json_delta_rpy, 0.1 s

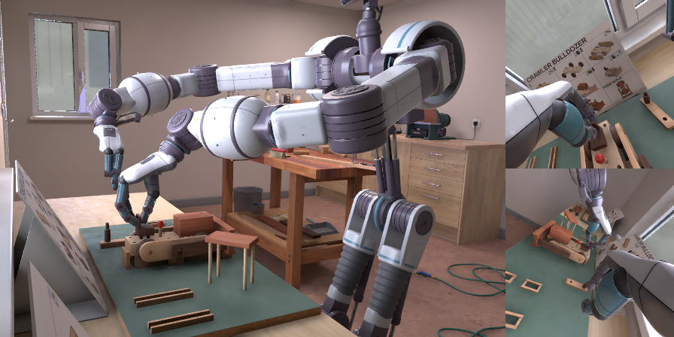R 761 -258 183, 0 1 -100, 17 99 1, 12, tips 21 35 153, 23 81 155, 9 54 93. L 756 -1 141, 5 1 -100, -100 -7 -5, 4, tips 22 -44 153, 34 -67 155, 9 -70 154. Base. Camera 1010 1079 437, -46 -87 -15, -89 46 3

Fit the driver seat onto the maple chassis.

{"left": {"position": {"x": -0.2, "y": -0.1, "z": -2.1}, "grip": 0.00, "thumb": {"thumb_x": 0.0, "thumb_y": -1.9, "thumb_z": -1.0}, "index": {"index_x": -0.5, "index_y": 1.5, "index_z": -0.2}, "middle": {"middle_x": 0.2, "middle_y": 1.7, "middle_z": -1.1}}}
